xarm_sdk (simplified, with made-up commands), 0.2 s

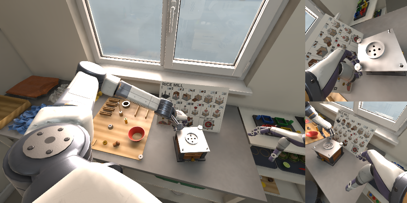R 632 -102 223, -34 26 -90, 61 79 0, 96, tips 15 -12 123, 21 106 124, 4 106 125, -13 107 122, -28 104 102. L 530 243 131, -1 0 -100, -94 33 1, 30, tips 15 -24 124, 24 -69 125, 6 -69 125, -10 -40 66, -22 -39 60. Base. Camera 111 56 752, 53 49 -69, 68 -74 0
right.set_servo_cartesian([632.4, -101.6, 223.2, -179.9, -25.7, 142.3])
right.set_gripper_position(850)
right.move_thumb(15.0, -12.1, 123.1)
right.move_index(21.1, 105.7, 124.2)
right.move_middle(4.0, 106.4, 125.3)
right.move_ring(-12.5, 106.7, 121.6)
right.move_little(-28.1, 104.4, 102.2)
left.set_servo_cartesian([530.2, 242.8, 130.9, 179.4, 0.1, -109.3])
left.set_gripper_position(268)
left.move_thumb(15.2, -23.9, 124.5)
left.move_index(24.1, -69.2, 125.5)
left.move_middle(5.9, -69.1, 124.9)
left.move_ring(-9.7, -40.1, 66.4)
left.move_little(-21.6, -39.3, 59.7)
base.move(0.0, 0.0, 0.0)

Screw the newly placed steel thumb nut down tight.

right.set_servo_cartesian([632.1, -101.8, 223.1, -179.9, -25.7, 142.3])
right.move_thumb(14.9, -12.0, 123.1)
right.move_index(21.1, 105.6, 124.3)
right.move_ring(-12.6, 106.7, 121.6)
right.move_little(-28.2, 104.3, 102.2)
left.set_servo_cartesian([531.0, 242.0, 130.9, 180.1, 0.1, -81.8])
left.set_gripper_position(269)
left.move_thumb(14.5, -23.3, 124.7)
left.move_index(24.1, -69.3, 125.4)
left.move_ring(-9.8, -39.8, 66.1)
left.move_little(-21.4, -39.4, 59.7)
base.move(0.1, -0.1, 0.0)
